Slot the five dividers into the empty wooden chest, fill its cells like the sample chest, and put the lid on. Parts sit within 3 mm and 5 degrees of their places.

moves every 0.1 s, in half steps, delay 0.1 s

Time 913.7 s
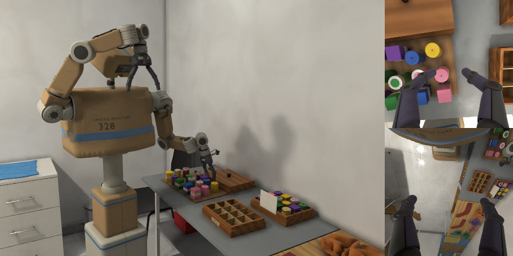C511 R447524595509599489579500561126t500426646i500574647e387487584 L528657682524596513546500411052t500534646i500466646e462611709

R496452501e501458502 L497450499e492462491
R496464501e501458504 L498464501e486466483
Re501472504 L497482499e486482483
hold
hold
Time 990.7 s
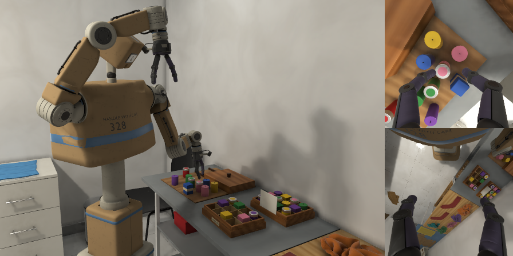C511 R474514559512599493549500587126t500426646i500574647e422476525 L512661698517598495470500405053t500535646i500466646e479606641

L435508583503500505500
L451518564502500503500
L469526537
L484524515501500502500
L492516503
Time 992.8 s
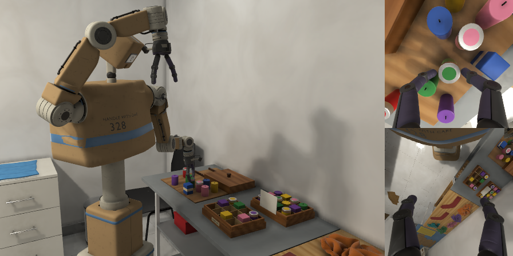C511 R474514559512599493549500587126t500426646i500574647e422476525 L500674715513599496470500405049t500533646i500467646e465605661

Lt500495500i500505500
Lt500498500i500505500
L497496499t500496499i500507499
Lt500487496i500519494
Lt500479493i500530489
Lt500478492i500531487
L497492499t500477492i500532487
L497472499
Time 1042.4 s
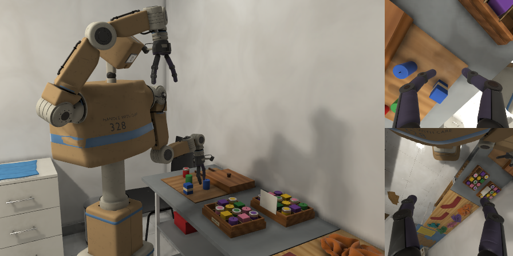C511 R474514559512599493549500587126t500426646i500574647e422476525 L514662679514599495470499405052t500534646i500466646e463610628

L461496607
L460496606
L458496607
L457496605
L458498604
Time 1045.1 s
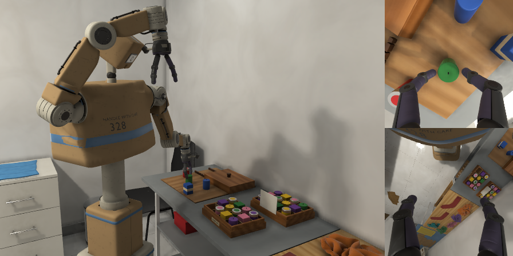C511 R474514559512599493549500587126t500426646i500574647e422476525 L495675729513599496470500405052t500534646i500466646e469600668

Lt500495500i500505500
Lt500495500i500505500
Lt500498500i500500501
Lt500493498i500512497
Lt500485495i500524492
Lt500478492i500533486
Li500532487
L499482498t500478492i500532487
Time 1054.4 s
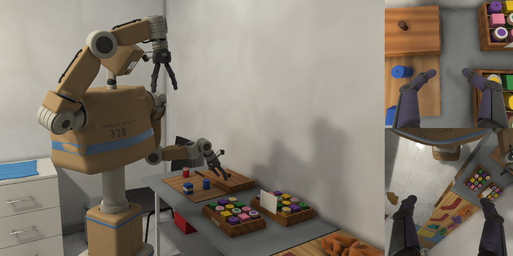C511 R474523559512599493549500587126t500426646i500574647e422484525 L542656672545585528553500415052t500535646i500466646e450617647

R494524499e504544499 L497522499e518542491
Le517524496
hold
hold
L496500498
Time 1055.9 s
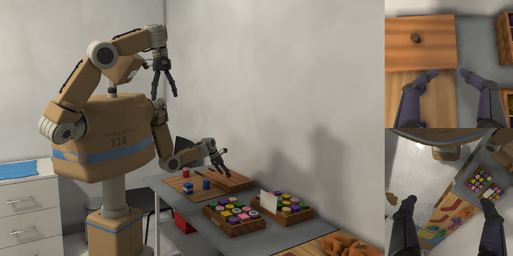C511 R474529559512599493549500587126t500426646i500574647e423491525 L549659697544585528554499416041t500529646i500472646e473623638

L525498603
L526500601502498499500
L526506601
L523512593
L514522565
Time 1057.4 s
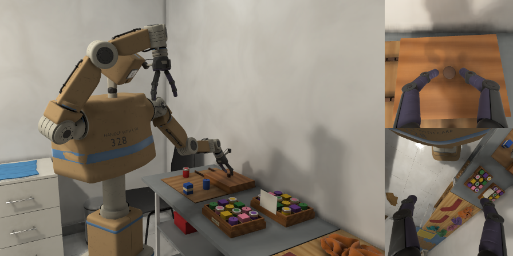C511 R474529559512599493549500587126t500426646i500574647e422491524 L559671732544585528554500416041t500529646i500472646e493608661

L496514498
hold
Li500499501
hold
Lt500495501i500505501
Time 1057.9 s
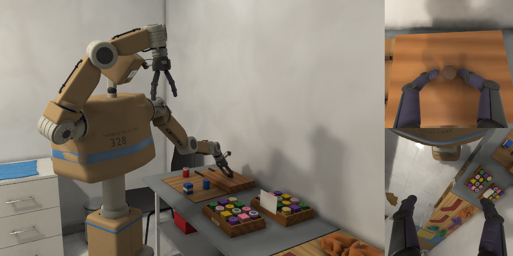C511 R473529559512599493549500587126t500426646i500574647e422491525 L559674732545585529554500416041t500529646i500472646e493607662

Lt500489501i500511501
Lt500488500
Lt500493499i500506499
L498506497501500502500t500486495i500520493
Lt500475489i500535482
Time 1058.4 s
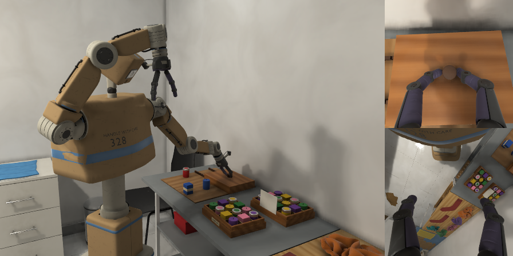C511 R474529559512599493549500587126t500426646i500574647e423491525 L559674732545584529554500416026t500521647i500479647e493607663

L495500496t500468484i500542474
L493482497t500471485
L493458497
L497426499t500474486i500539476e497506492
L498408497t500474487i500538477
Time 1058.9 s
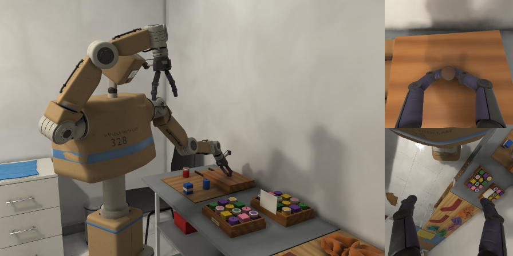C511 R474529559512599493549500587126t500426646i500574647e422491525 L559672732544585529554500416015t500516645i500484645e493609661

L496402498
L497402499
L498404501t500476488i500538478
L498408494i500537478
L495428467
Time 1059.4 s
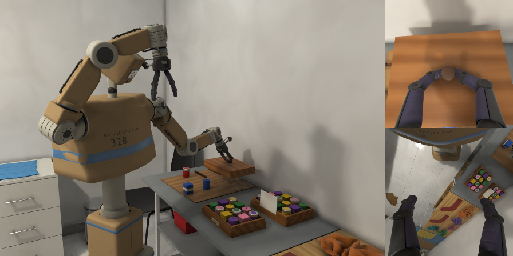C511 R474529559512599493549500587126t500426646i500574647e422491524 L559651732544585529554501416016t500516645i500484645e493609660

L494448437
L493472409500502500500
L491486396
L490494387499504498500
L490496387
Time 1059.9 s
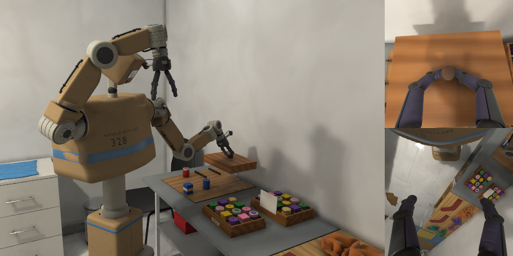C511 R474529559512599493549500587126t500426646i500574647e422491524 L558638715544585529554501416016t500516645i500484645e487615655

L490496387
L490496387498502501500
L492496386498504501500
L492496386e466500525
L491496384499504498500e478494532
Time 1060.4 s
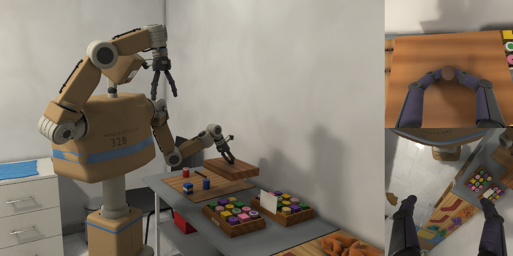C511 R474529559512599493549500587126t500426646i500574647e422491524 L556638686545585528552501415016t500516645i500484645e473620656

L490494387e494486538
L490496387
L491496384498504501500
L491496384
L491494384497504499500
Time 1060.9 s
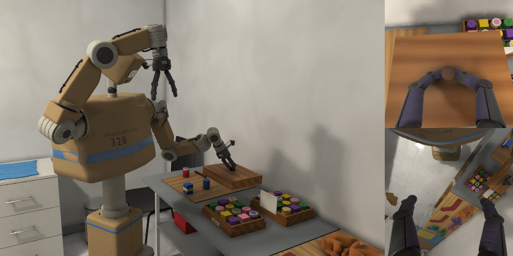C511 R474529559512599493549500587126t500426646i500574647e422491525 L554638657546584528550501413016t500516645i500484645e472615667

L490494387
L490494387497504499500
L490496387
L491504391
L493528409500502500500
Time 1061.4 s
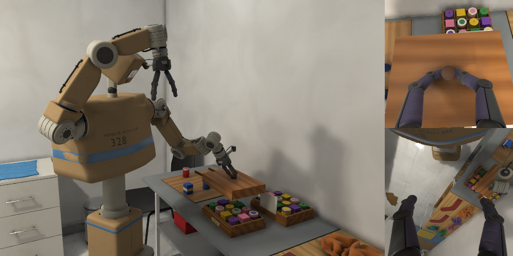C511 R474529559512599493549500587126t500426646i500574647e422491525 L552638628547584526548501412016t500516645i500484645e486612663

L494552437
L494562466
R496498501 L496554486497502499500
L496538498
L497522499
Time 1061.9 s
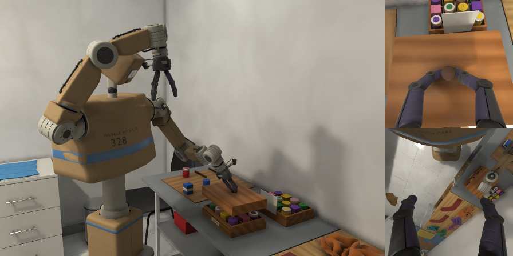C511 R474529559512599493549500587126t500426646i500574647e422491525 L551651613547584526547501412016t500516645i500484645e490612656

L497510499
L496504498
L496500498
L497498499
L497498499
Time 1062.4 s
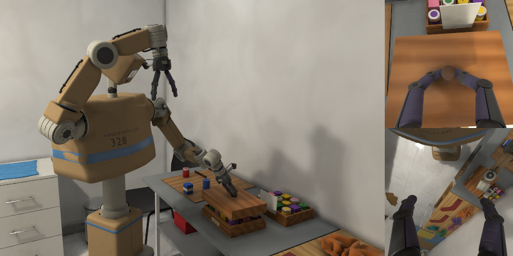C511 R474529559512599493549500587126t500426646i500574647e422491525 L551655613547584525547500412016t500516645i500484645e489613656

hold
hold
hold
L499522498502502499500e510494501
L499544496504504495500
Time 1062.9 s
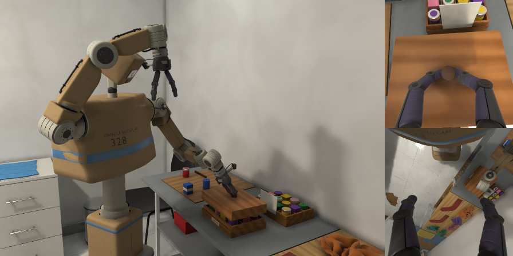C511 R474529559512599493549500587126t500426646i500574647e422491525 L551656613547584525547500411016t500516645i500484645e489613656

L500540500
L499518498
L496514498
L494512499
L496506498
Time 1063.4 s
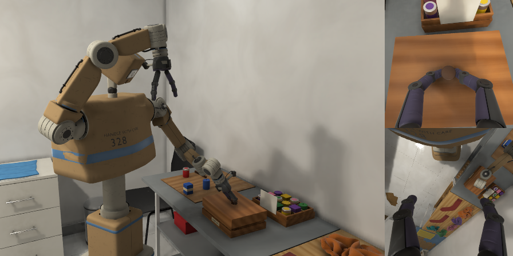C511 R474529559512599493549500587126t500426646i500574647e422491525 L552665613549583526545501411016t500516645i500484645e490612656

L497500499
hold
hold
L497500499
L497506499
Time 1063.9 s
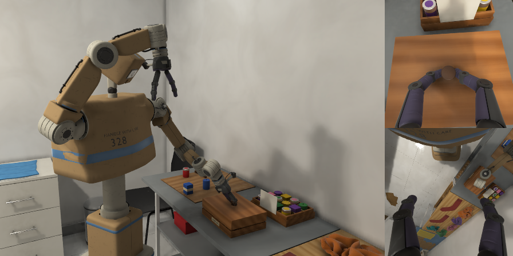C511 R474529559512599493549500587126t500426646i500574647e422491525 L552666613549583526545501411016t500516645i500484645e490613656

L496506498
L496502498
L497500499
hold
hold
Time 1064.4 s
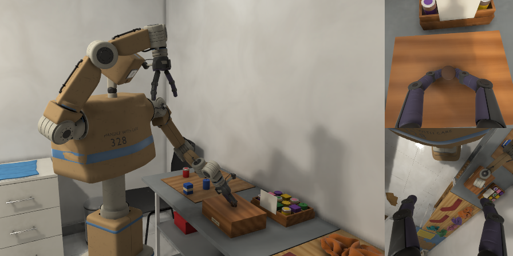C511 R474529559512599493549500587126t500426646i500574647e422491525 L552667613550583525545500411016t500516645i500484645e489613656

hold
Lt500488495i500521491
Lt500501500i500501500
Lt500502500i500498500
Lt500504500i500496500
Lt500508500i500492500
L497500499t500511501i500490501
Lt500512502i500489501
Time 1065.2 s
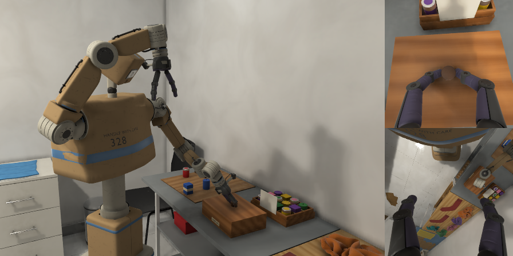C511 R474529559512599493549500587126t500426646i500574647e423491525 L552667613550583526545501411022t500519644i500481645e489613656

Lt500511502i500490501
L497490499t500509502i500492502
L497472499t500506501i500495501
L498446501t500493499i500509499
L497424499t500481496i500525493
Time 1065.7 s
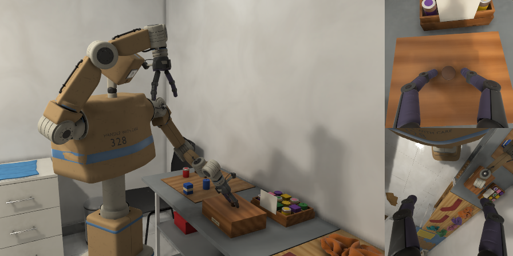C511 R474529559512599493549500587126t500426646i500574647e423491525 L552665613550583525545501411048t500533646i500469647e490612656

L496422501t500498500i500504500e524484503
L497436499t500503501i500496501
L497456499t500507502
L499472498
L497486499
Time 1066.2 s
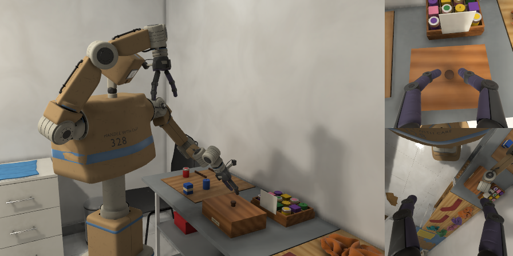C511 R474529559512599493549500587126t500426646i500574647e423491525 L552649613550583525545500411035t500527646i500475646e494609658

L497494499
hold
hold
hold
hold
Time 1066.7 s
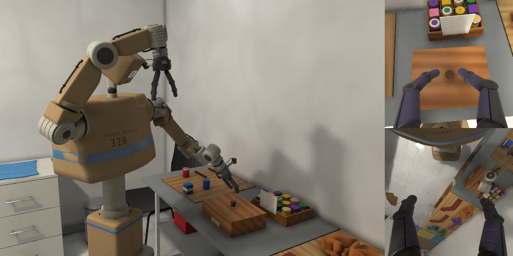C511 R474529559512599493549500587126t500426646i500574647e422491525 L552648613549583526545501411037t500527646i500473646e495609658

hold
hold
hold
hold
hold
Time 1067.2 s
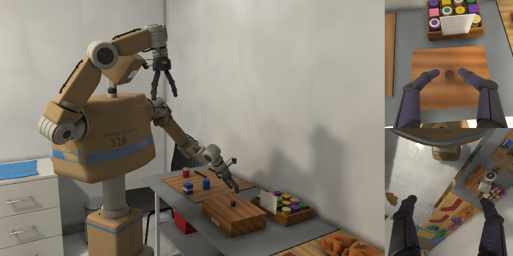C511 R474529559512599493549500587126t500426646i500574647e422491525 L552648613549583526545501411037t500527646i500473646e495609658

done
